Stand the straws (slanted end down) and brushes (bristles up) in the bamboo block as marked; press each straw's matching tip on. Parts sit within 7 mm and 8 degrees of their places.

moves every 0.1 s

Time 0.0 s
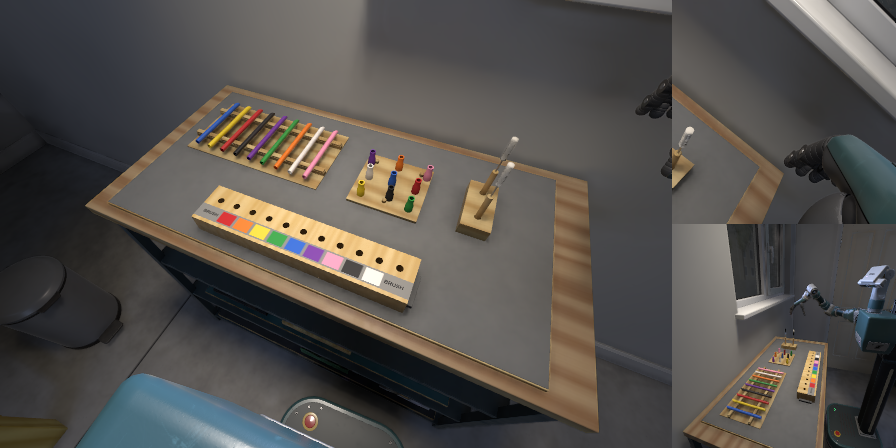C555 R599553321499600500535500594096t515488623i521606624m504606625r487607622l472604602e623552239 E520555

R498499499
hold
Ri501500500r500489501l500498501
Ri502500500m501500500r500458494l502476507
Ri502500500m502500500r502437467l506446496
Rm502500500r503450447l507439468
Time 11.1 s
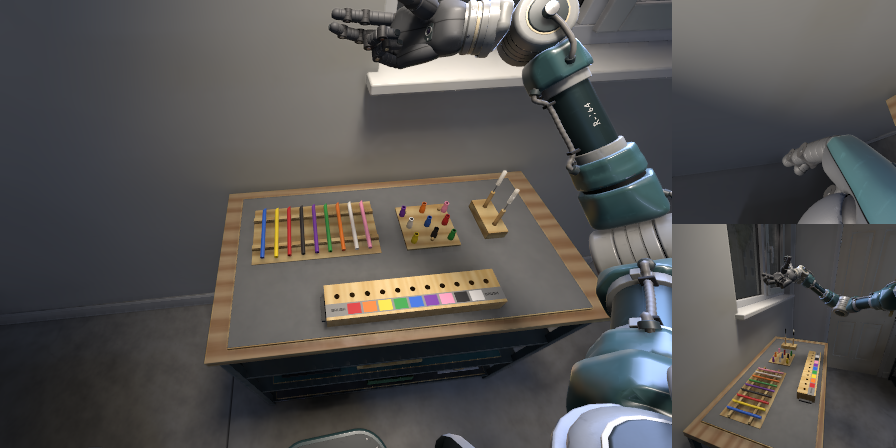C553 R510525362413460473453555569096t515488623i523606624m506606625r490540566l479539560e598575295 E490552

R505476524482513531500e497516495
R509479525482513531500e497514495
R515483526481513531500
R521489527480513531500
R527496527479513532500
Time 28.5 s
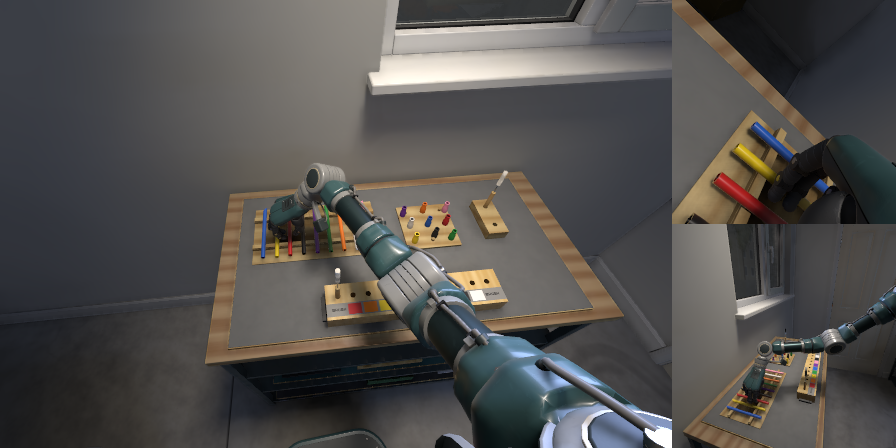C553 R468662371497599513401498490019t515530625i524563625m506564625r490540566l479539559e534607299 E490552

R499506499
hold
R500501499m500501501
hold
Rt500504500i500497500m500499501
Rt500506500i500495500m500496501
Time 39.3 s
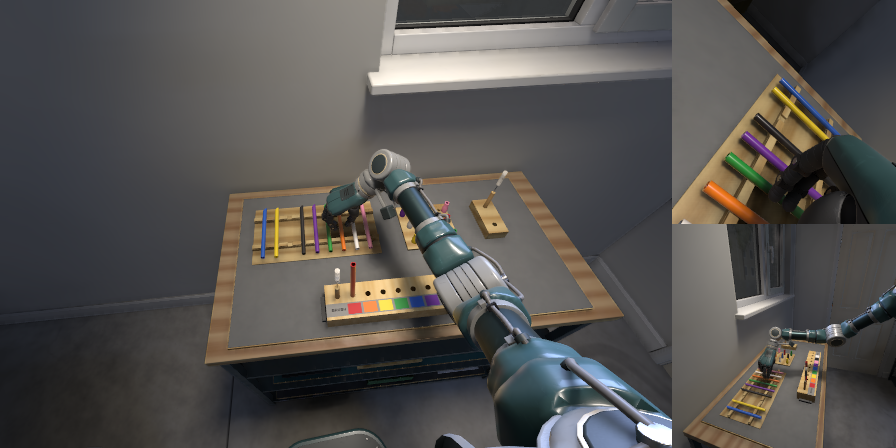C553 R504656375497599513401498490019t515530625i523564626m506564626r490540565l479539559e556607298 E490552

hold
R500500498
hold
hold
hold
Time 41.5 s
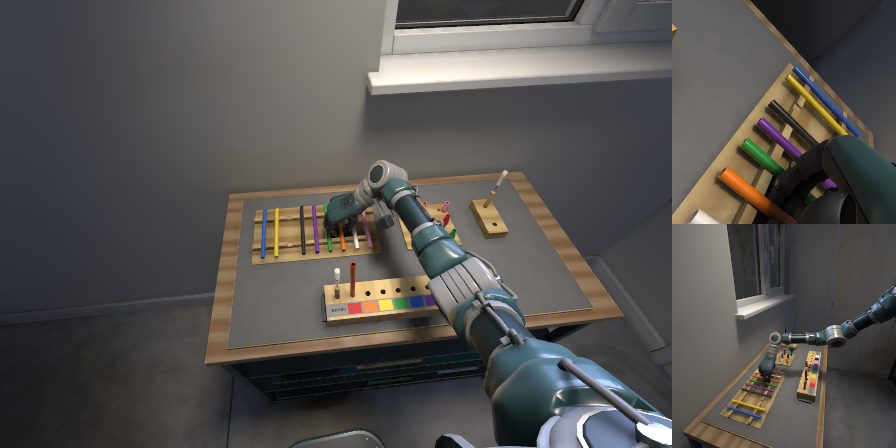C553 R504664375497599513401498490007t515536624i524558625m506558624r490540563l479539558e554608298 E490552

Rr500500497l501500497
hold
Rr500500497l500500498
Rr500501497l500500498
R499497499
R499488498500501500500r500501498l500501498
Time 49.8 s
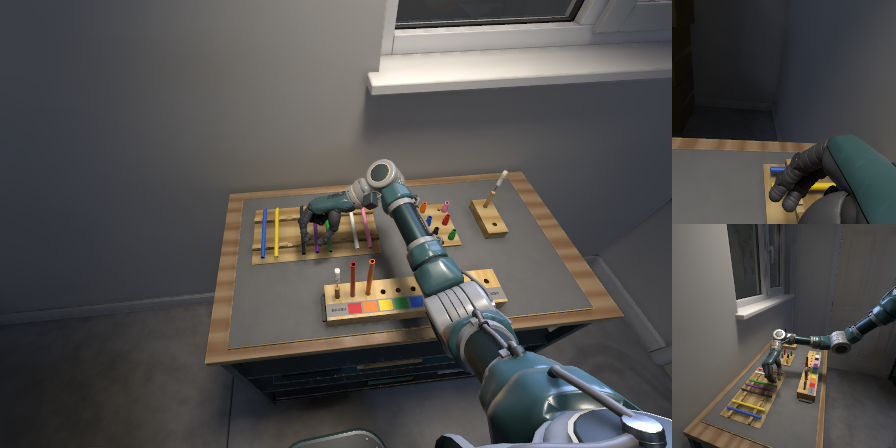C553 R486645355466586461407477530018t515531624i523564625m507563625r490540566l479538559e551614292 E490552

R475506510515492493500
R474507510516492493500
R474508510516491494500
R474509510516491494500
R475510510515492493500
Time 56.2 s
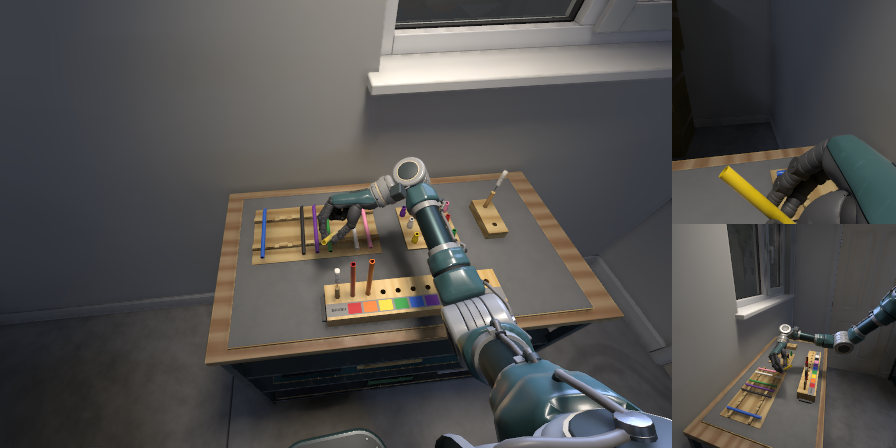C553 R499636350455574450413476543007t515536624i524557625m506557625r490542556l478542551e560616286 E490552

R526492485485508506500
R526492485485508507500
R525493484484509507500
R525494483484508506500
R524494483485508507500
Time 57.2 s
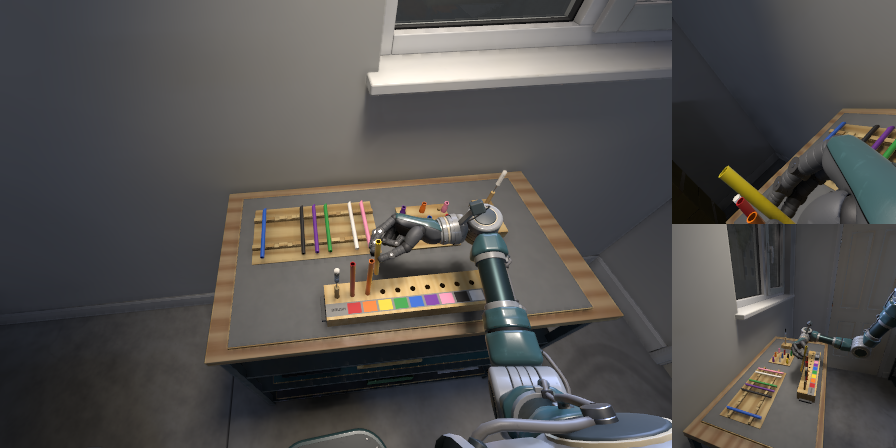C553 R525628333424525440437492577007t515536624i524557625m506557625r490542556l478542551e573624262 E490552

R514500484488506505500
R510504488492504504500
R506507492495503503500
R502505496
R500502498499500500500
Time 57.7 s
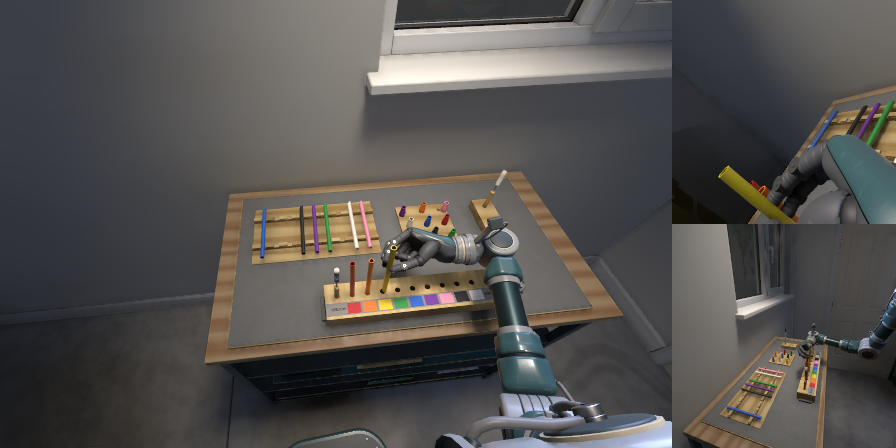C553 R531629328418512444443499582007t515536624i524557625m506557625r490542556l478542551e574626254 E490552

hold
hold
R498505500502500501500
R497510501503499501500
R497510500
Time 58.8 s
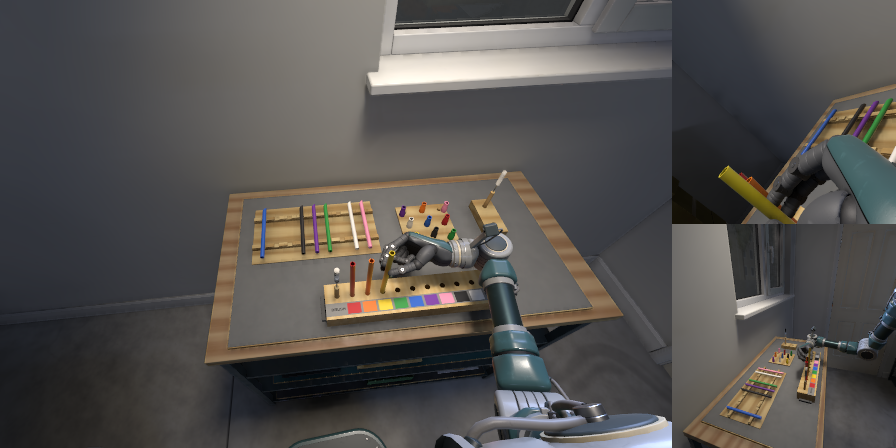C553 R530634328418512443443496582007t515536624i524557625m506557625r490542556l478542551e573626255 E490552

hold
R499503498
R500508497501500500500
R500513497
R500515498t500512496m500492496r500501500
R499514499
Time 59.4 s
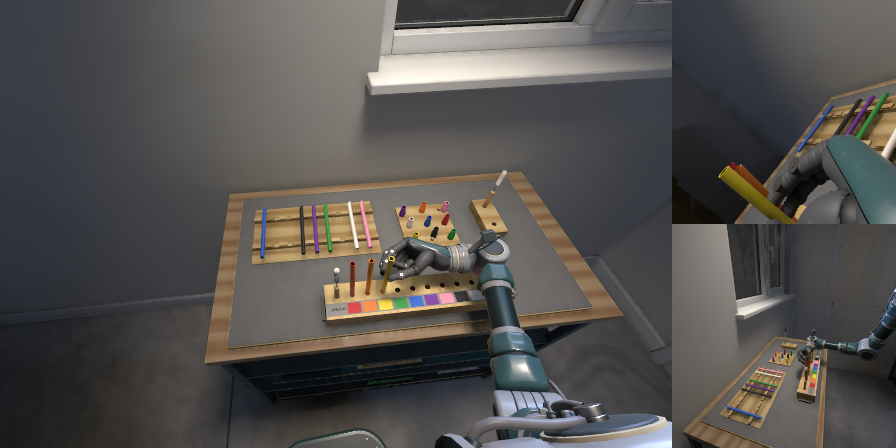C553 R531639328418513443443496582007t515536624i524557625m506557625r490542556l478542551e573626256 E490552

R499511499
R499506499
hold
hold
Rt500509498i499496499m500495498
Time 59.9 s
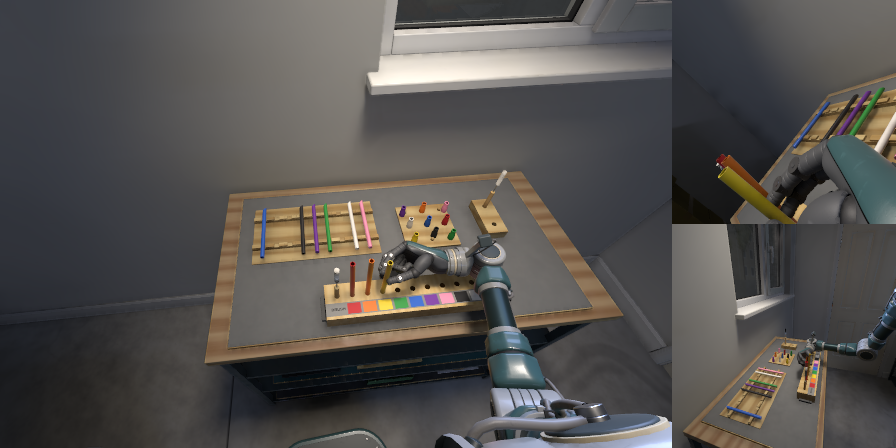C553 R530642328419513443443496582007t515536624i524557625m506557625r490543556l478542551e572627256 E490552

R498500500t500503499i500499499m500498499
Rt500499500i500501500m500501500
R498500500i500501500
R498500500t500499500i500502500m500502500
R499499501t500498500i500503500m500503500
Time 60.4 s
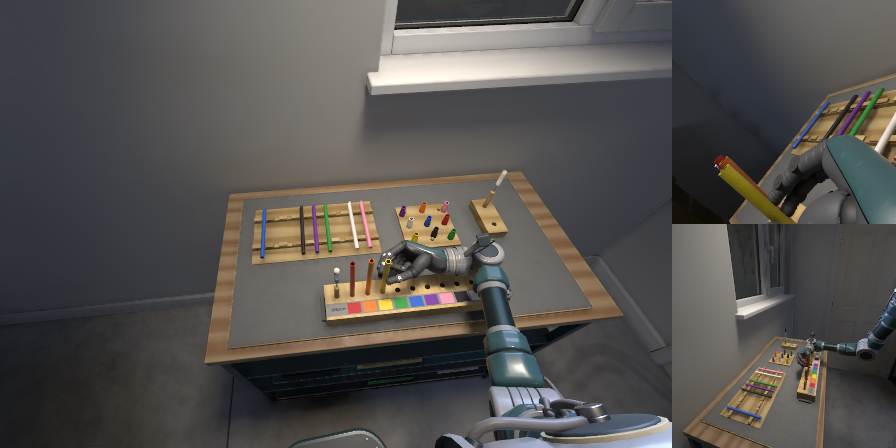C553 R530643329419513443443496582011t515533624i524560625m507559625r490543556l478542551e572626257 E490552

R506495506t500496500i500504500m500504500
R512491512501499500500t500497500i500502500
R509490518506497498500i500501500m500503500r500500503l500500503
R500492521511494495500i500501500r500497506l500499503
R491495519514493493500r500499504l501498506
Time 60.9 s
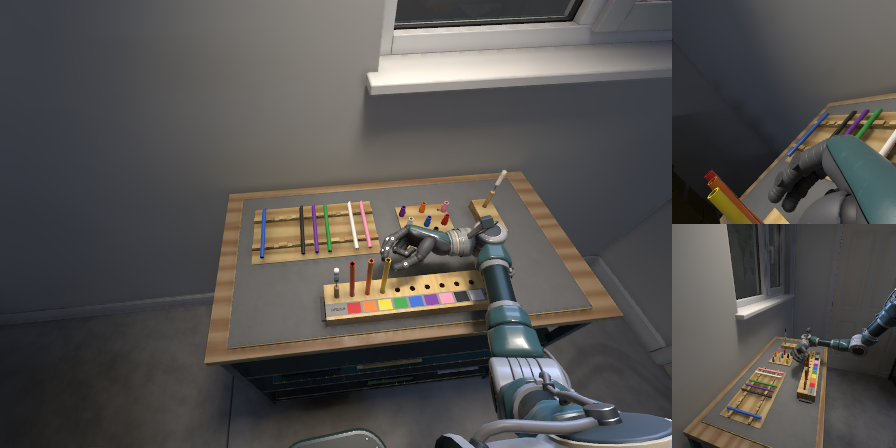C553 R532639337423523440437490577018t515530624i524563625m507563625r490541560l478541554e573623266 E490552

R486497516515492493500r500497504l500499503
R484499513515492493500r500498503l500500503
R484500513516492493500r500499503l500500502
R484500513516492493500
R484500513515492492500r500501502
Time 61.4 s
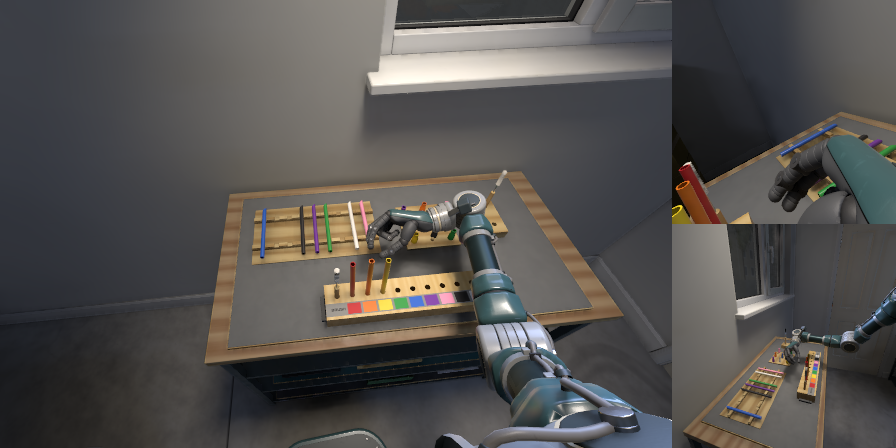C553 R525640345437549440425479562018t515530624i524563625m507563625r490540565l478540558e570618278 E490552

R484501513515492492500l501500501
R484501513516492493500
R483502513516492493500l501499501
R483502512515492493500
R483503512515492493500
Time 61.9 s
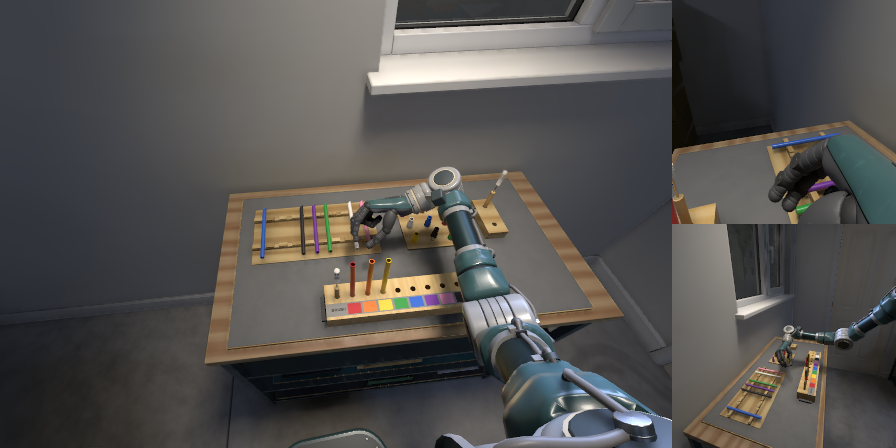C553 R517642352452571448414475545018t515530624i524563625m507563625r490540566l479539559e566614287 E490552

R484504512516492493500
R484504512516492493500
R484505512515492493500
R483506512515492493500
R484506511515492493500
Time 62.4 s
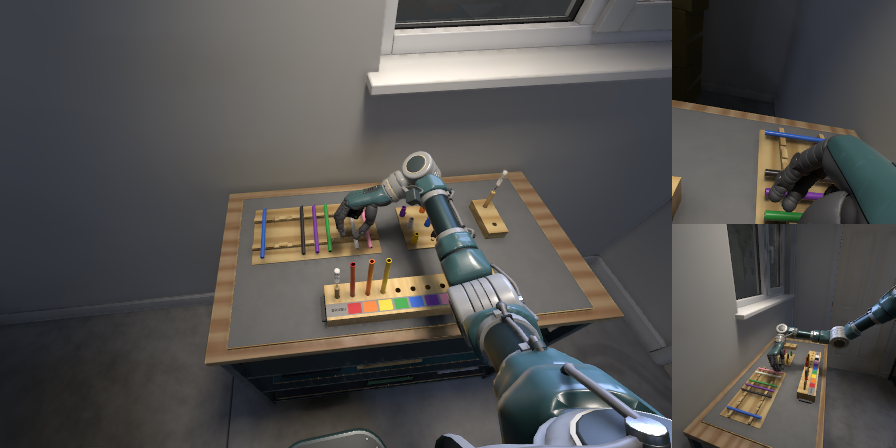C553 R509646360471590467405478523018t515530624i524563625m507563625r490540566l479539559e561610293 E490552

R484507511516492494500
R484508511516492494500
R484509511515492493500
R484510511515492493500
R483510511516492493500
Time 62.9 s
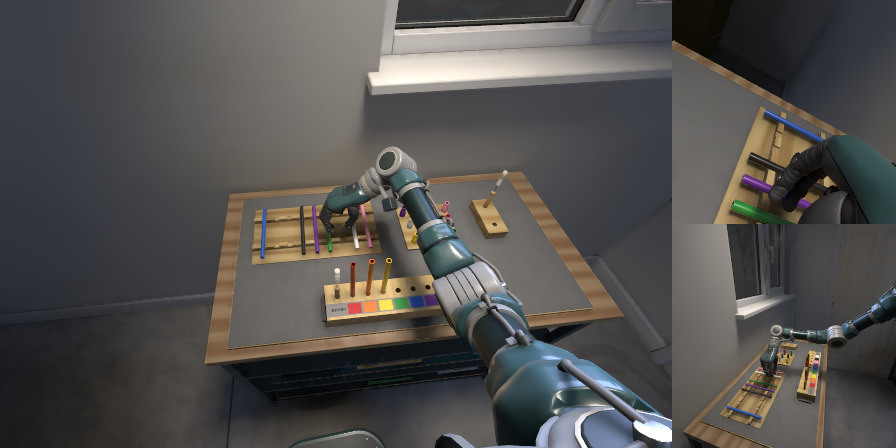C553 R501652368486599491401487503018t515530624i524563625m507563625r490540566l479539559e556608297 E490552

R484511510516492493500
R486510510514493494500
R488509508511494495500
R491506506509496496500
R494504503506497497500
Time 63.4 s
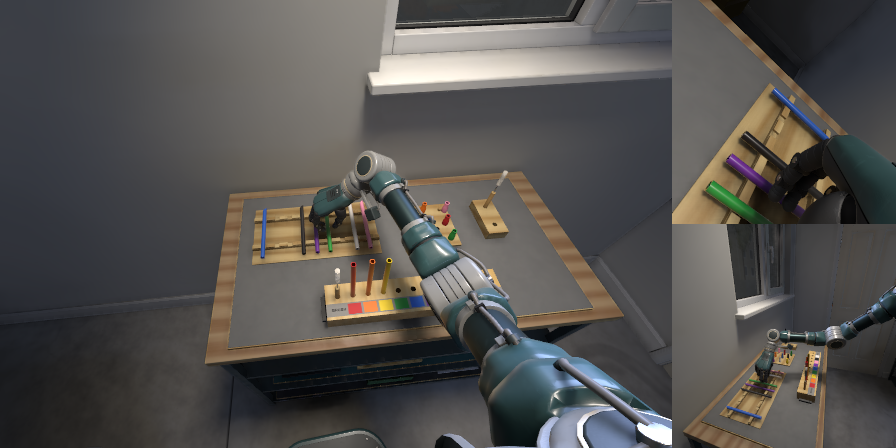C553 R495656374496599512400497491018t515530624i524563625m507563625r490540566l479539559e551608298 E490552

R497502500
R498500499501500500500
R499500499
hold
R500500499
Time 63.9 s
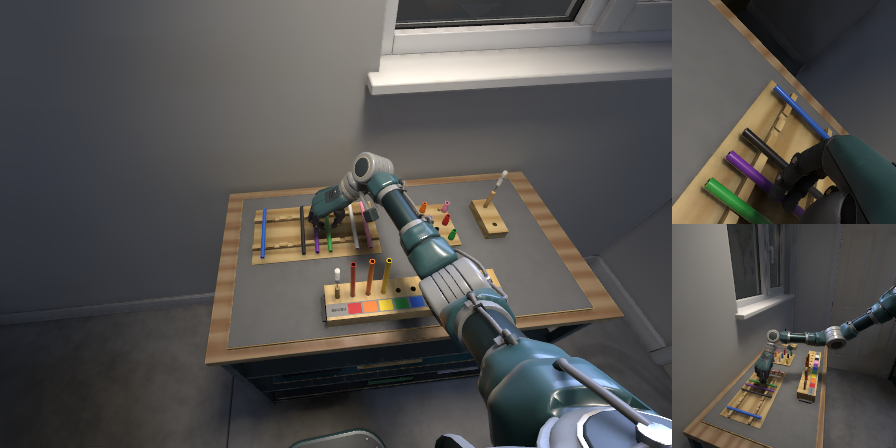C553 R495657374497599513400498490018t515530624i524563625m507563625r490540566l479539559e551608298 E490552

R500507499
R500514499500501500500
R500516498
R500514498
R500508498
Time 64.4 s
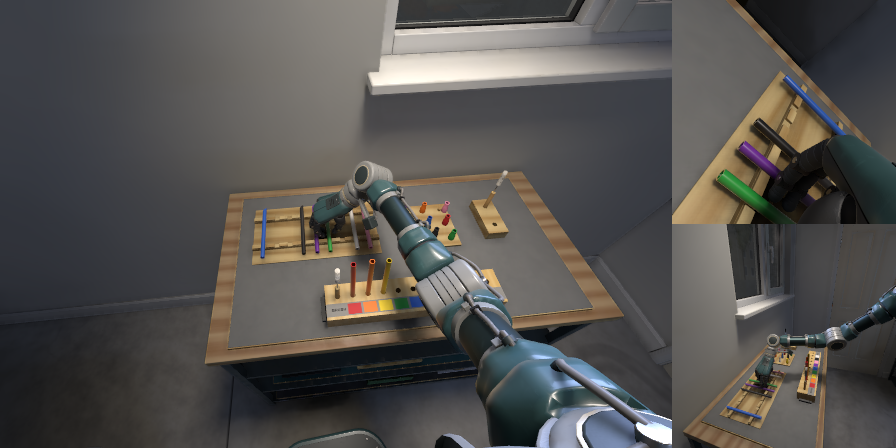C553 R495664374497599513400498491018t515530624i524563625m507563625r490540566l479539559e549609298 E490552

hold
hold
Rt500505500i500496501m500496501
hold
R499500499t500505500i500495500m500496500
Rt500505500i500493500m500494500
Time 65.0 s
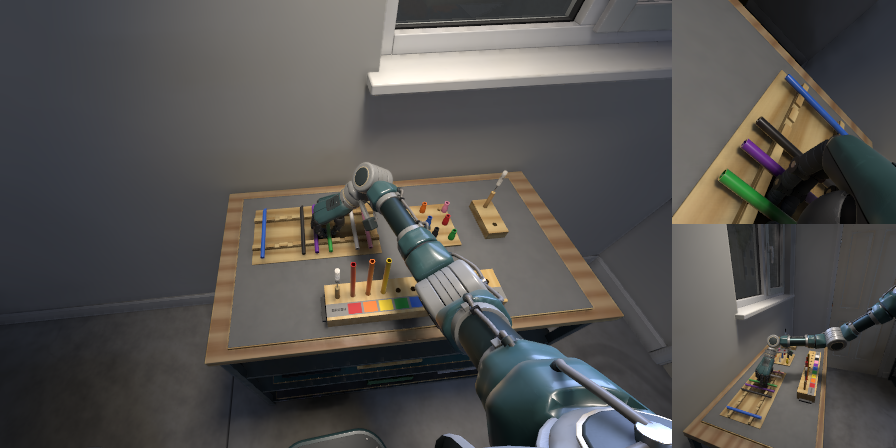C553 R495664374497599513400498491010t515534625i524559626m507559626r490540566l479539559e549609297 E490552

Rt500500499i500493500m500499500
Rt500503499i500498499m500499499
Rt501509497i499498498m499497498r500500499l500500499
Rt501514496i498496497m499495497r500500497l500500497
Rt501515495i498494497m499494497
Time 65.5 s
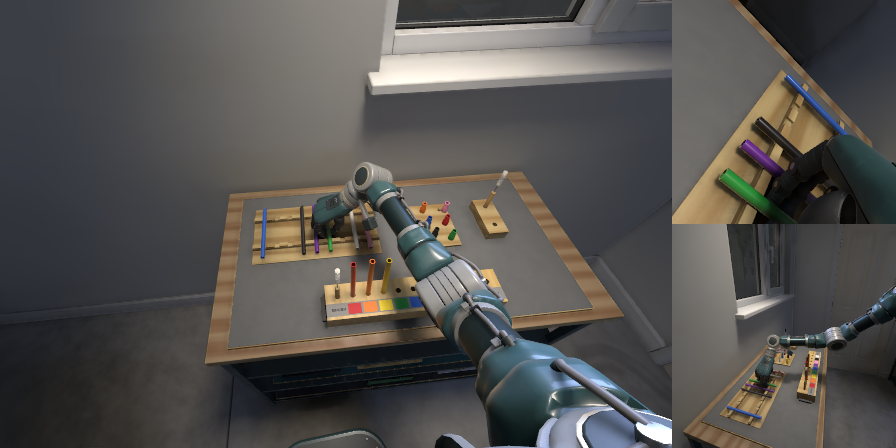C553 R495664374497599513400498491007t515536624i524557626m506558625r490540565l479539558e549609298 E490552

Rt501513496r500500497l501500497
Rr500500497l501501498
Rl501501498
Rr500500497l500500498
hold
Rr500501497l500500498
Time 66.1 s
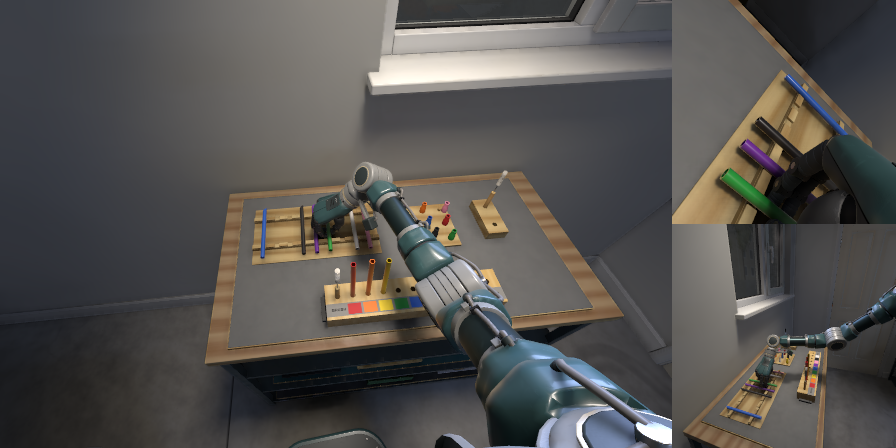C553 R495664374497599513400498491006t515536624i523557625m506557625r490540559l479540554e549609298 E490552

R499499499
hold
Rr500501498l500501499
R499499499
hold
R499497499r499502499l500501499
R500488498500501500500
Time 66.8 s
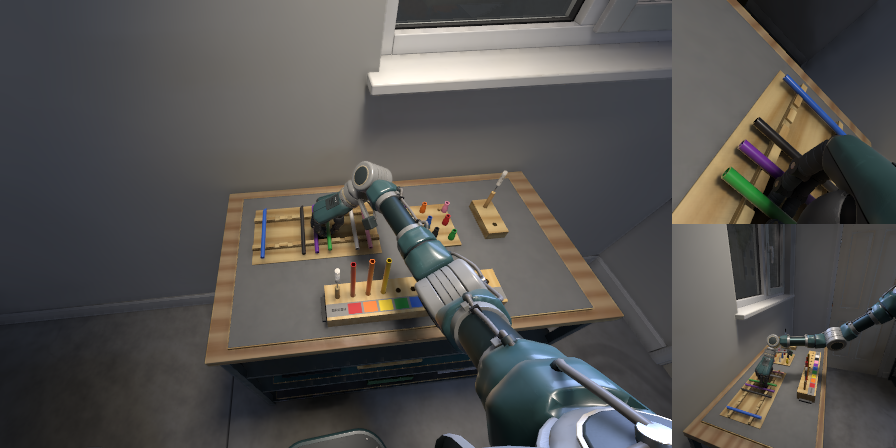C553 R495663374497599513400498491006t515536624i523557625m506557625r490542556l478541551e549609298 E490552

R502478497498502501500
R508473492493504504500
R512473488489507506500
R515477485486509507500
R516481484485510508500
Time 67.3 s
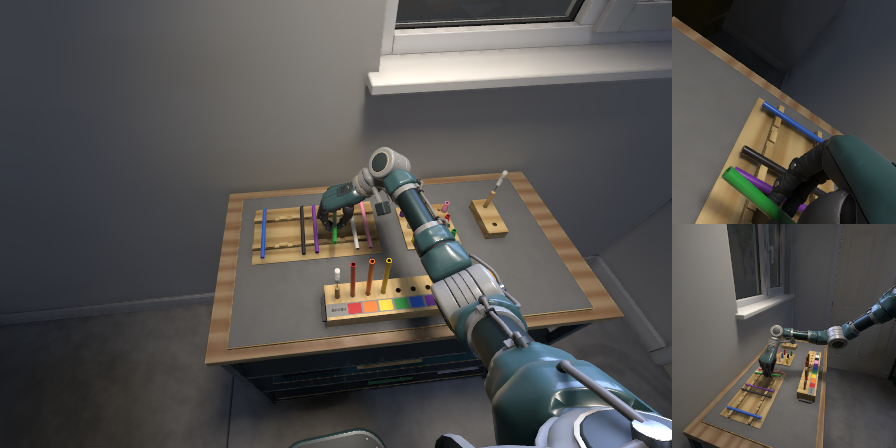C553 R500651370489599499401489502006t515536624i523557625m506557625r490543556l478542551e555609296 E490552

R516484484485510508500
R516485484485509508500
R516486484485509508500
R516486484485509508500
R516487484485509508500
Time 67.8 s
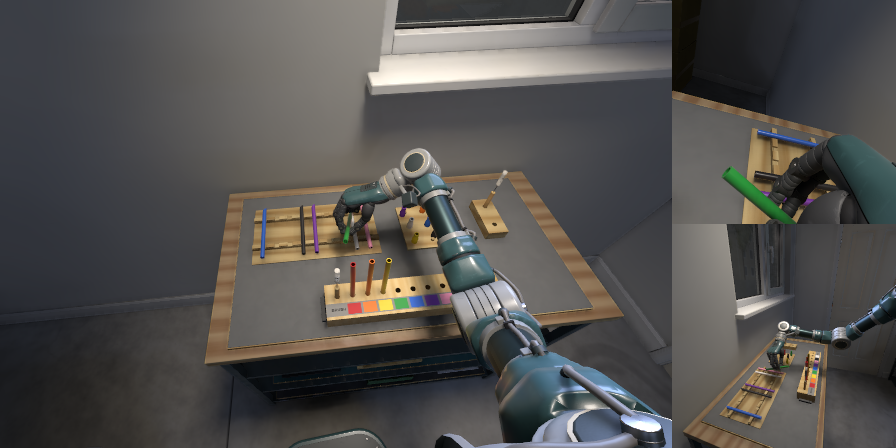C553 R509642360470592473406477525006t515536624i523557625m506557625r490543556l478542551e562612291 E490552

R516488484485510508500
R516489484485510508500
R516490484485509508500
R516490484485509508500
R515491483485509508500
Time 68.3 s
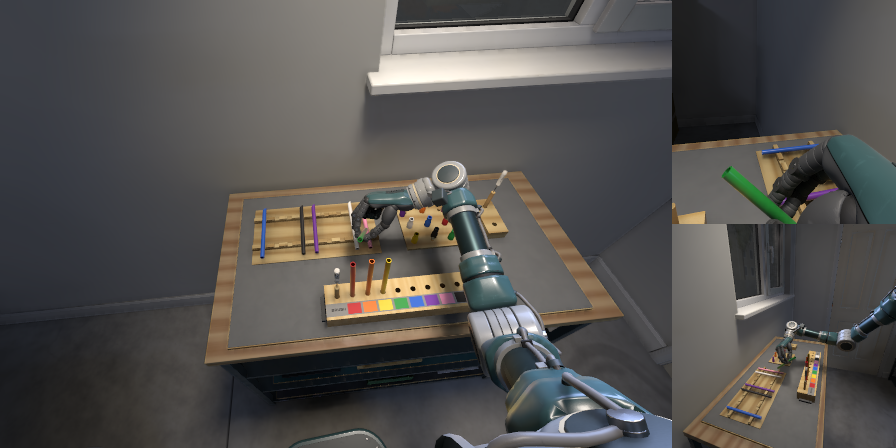C553 R518636352450575457417473548006t515536624i523557625m506557625r490543556l478542551e568616283 E490552

R515491483485509508500
R516492483485509508500
R516492483485510508500
R516493483485510508500e512506479
R515494482485509508500
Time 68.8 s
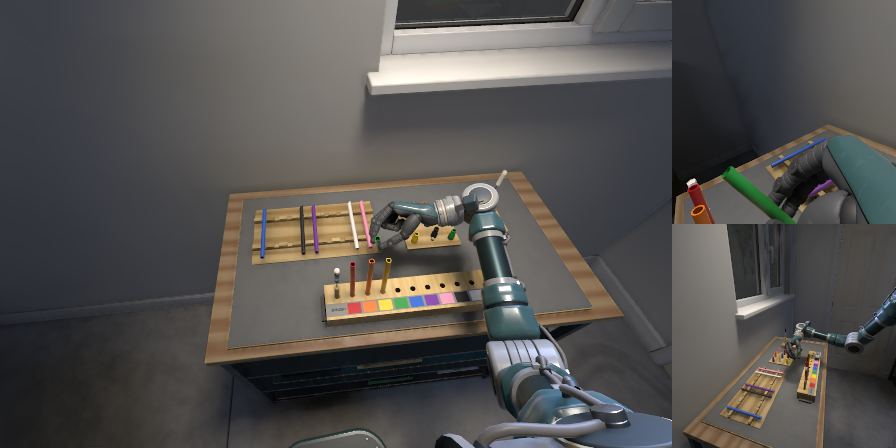C553 R526632343432553449431478569006t515536624i523557625m506557625r490543556l478542551e573620272 E490552

R515494482485509508500
R515494482485509508500
R516494482485509508500
R515495482485509508500
R515496482486509508500
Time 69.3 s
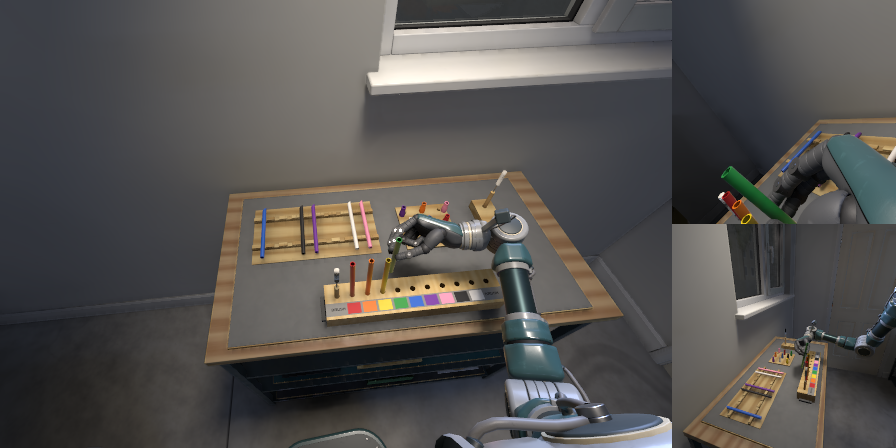C553 R535628334417527451447490584006t515536624i523557625m506557625r490543556l478542551e577624258 E490552

R513497484487508507500t500513496
R511499486489507506500
R507504490492505504500
R504507493495503503500
R502506496497501502500
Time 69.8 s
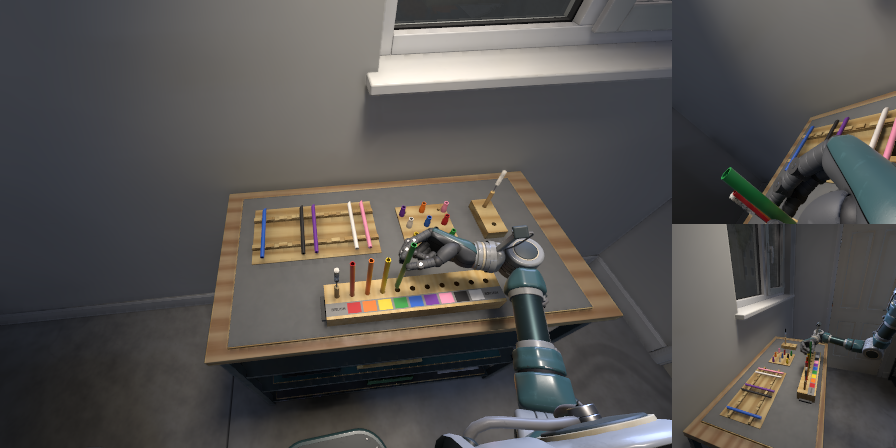C553 R540629329411511457456499590006t514536624i523557625m506557625r490543556l478542551e577626249 E490552

hold
hold
hold
R498501499501500498500
R498503499502500496500
R498505499503500496500
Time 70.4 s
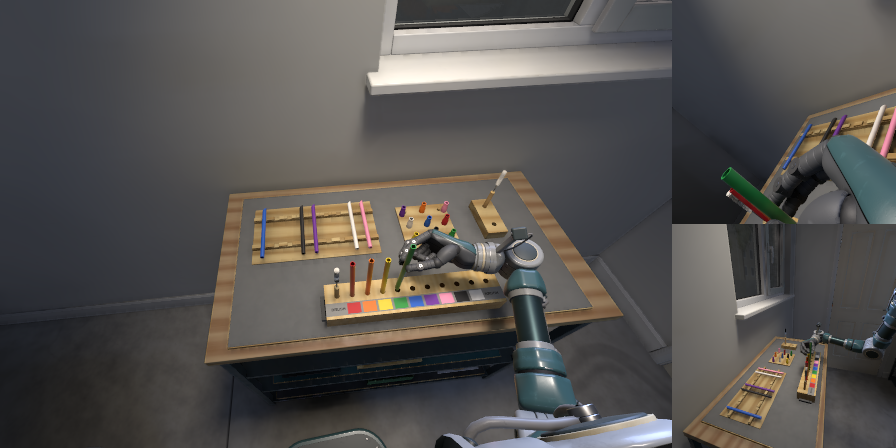C553 R540630329411514457456500590006t514536624i523557625m506557625r490543556l478542551e578626248 E490552

R498506499502500497500
R498506499501500498500
R499506499
hold
hold
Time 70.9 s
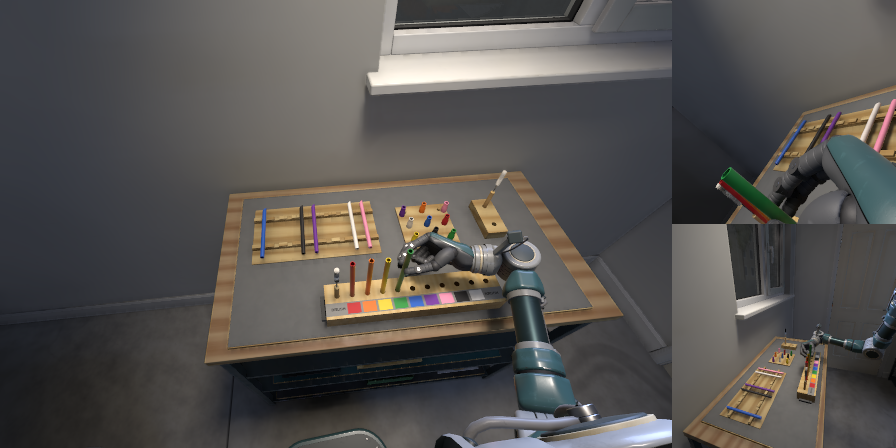C553 R540634329411517457456499590006t514536624i523557625m506557625r490543556l478542551e577626248 E490552

hold
R499503498
R500508497
R500513497
R499515498
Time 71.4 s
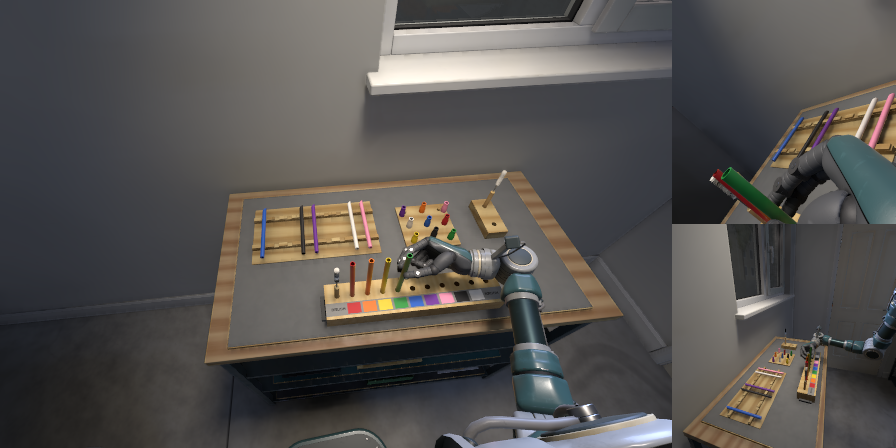C553 R540638329411517457456499590006t514536624i523557625m506557625r490543556l478542551e577626248 E490552

R499513499
R499511499
R499506499
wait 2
R499500499t501510497i500496499m500495498
R499500500t500503499i500499499m500498499
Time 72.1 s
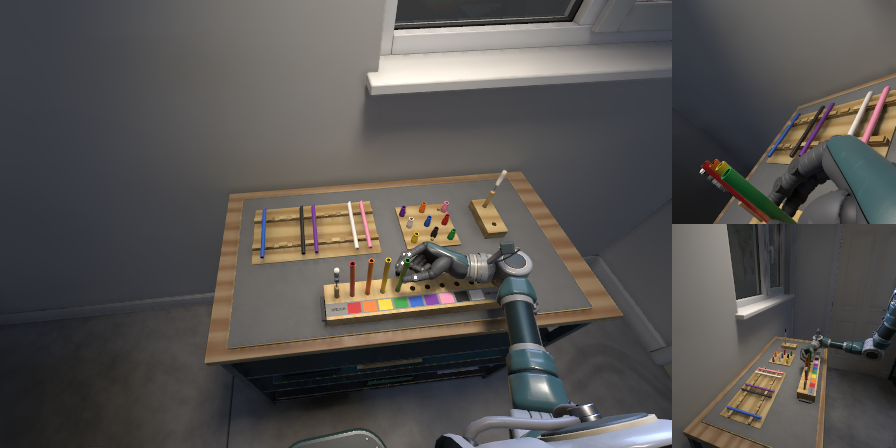C553 R539642329411517457456499590006t514536624i523557625m506557625r490543556l478542551e576626249 E490552

Rt500499500i500501500m500501500
R499500500t500499500m500501500
R499500500t500498500i500502500m500502500
R500499501t500498500i500502500m500503500
R507495505t500496500i500504500m500504500
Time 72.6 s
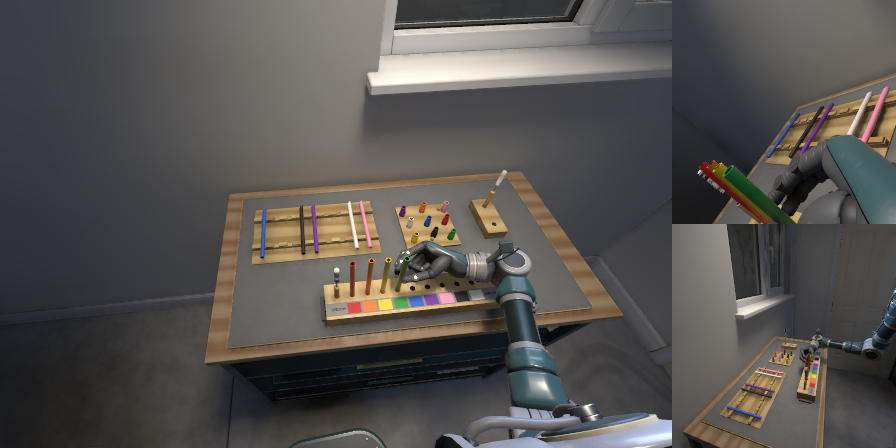C553 R539642330411517457456499590012t514533624i524559625m506560625r490543556l478542551e576626250 E490552

R513491511501500500500r500498502l500499502
R507490519505497497500r500499504l500499503
R494492524510493494500i500501500r501497505l501498506
R482495524514490493500i500501500r500499506l501499504
R475498521515490492500r500500504l500500503
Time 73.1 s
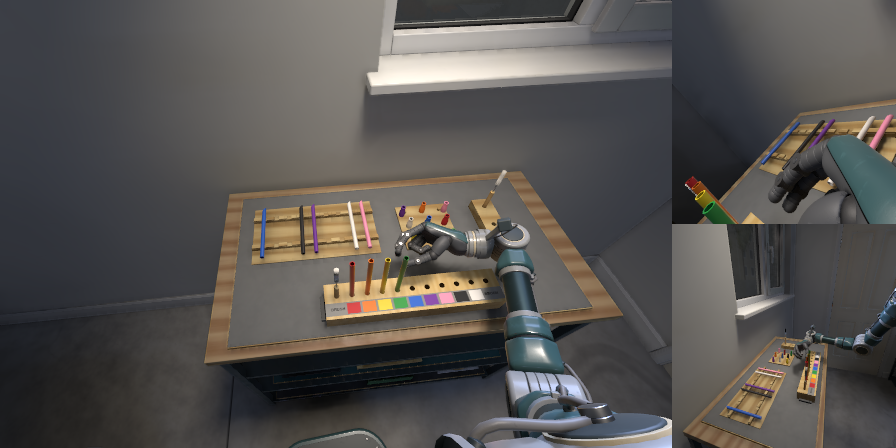C553 R539639340417529452448491585018t514530624i524563625m506563625r490540561l478540556e577622263 E490552

R472500518515491492500r500501503l500500502
R471500517515491492500r500500502
R469500515515490492500r500500502
R467501514515490492500l501500501
R465502513514490492500r500500501
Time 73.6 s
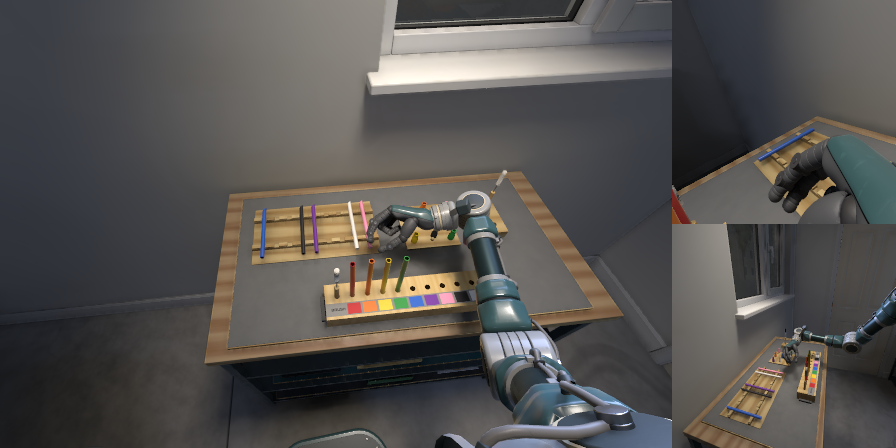C553 R524640349432554450432479570018t514530624i524563625m506563625r490541565l478540558e570619276 E490552

R465502512515491492500
R463502511515491492500l500499501
R463502509515490492500
R462503508515490492500
R461504508515491492500
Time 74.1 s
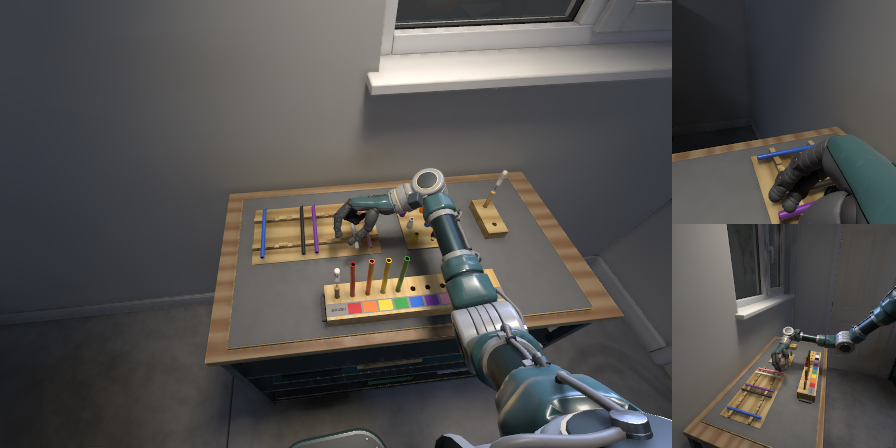C553 R505642355451576457417474549018t514530624i524563625m506563625r490540566l478539560e561616286 E490552

R460505508514491492500
R460505507514490492500
R460506507515490493500
R460507506515490493500
R460508506515491492500
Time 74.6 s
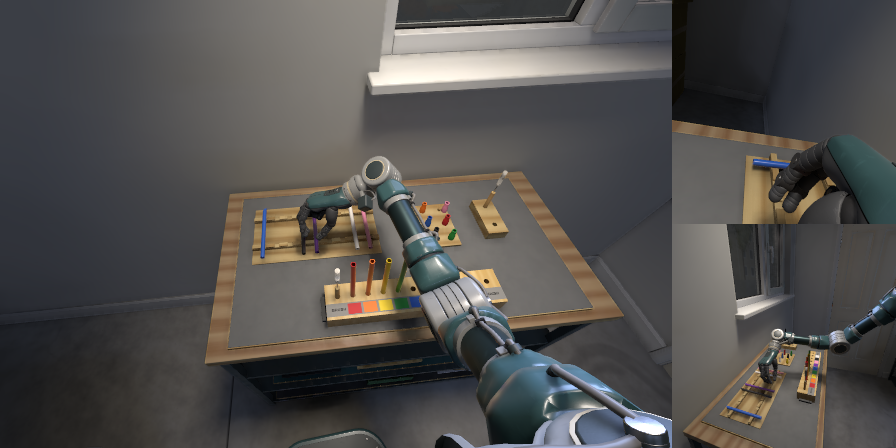C553 R486646360468590470407476529018t514530624i524563625m506563625r490540566l478539560e549613293 E490552

R460508506515491492500
R460509507515490493500
R461510507515490493500
R462511507515491492500
R463511507514491492500
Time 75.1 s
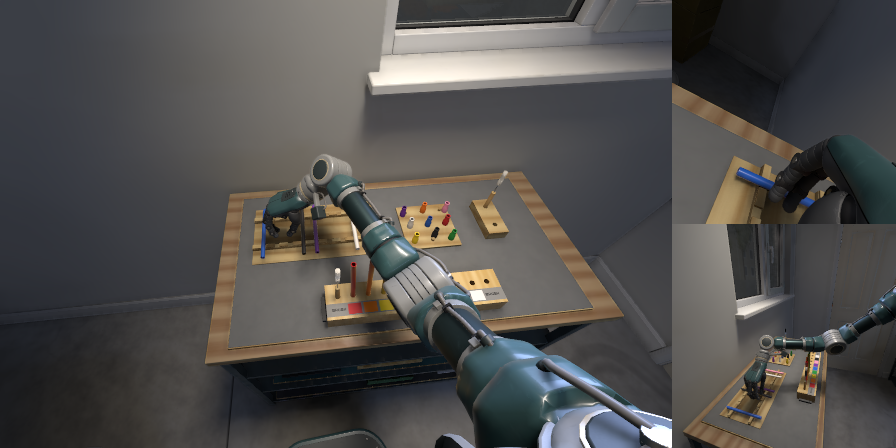C553 R464652365487599494401487504018t514530624i524563625m506563625r490540566l478539560e535607299 E490552

R466510506513491493500
R471508505512492494500
R479506503509495496500e484487507
R486504502506497498500e491489507
R494502501503498499500
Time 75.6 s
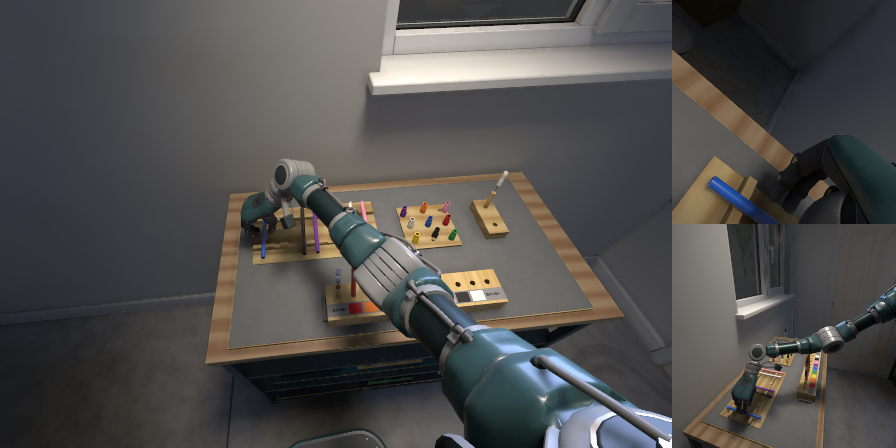C553 R451657369496599512400498491018t514530624i524563625m506563625r490540566l478539560e525600303 E490552

hold
hold
R500500498
R499501498
R499508498500501500500
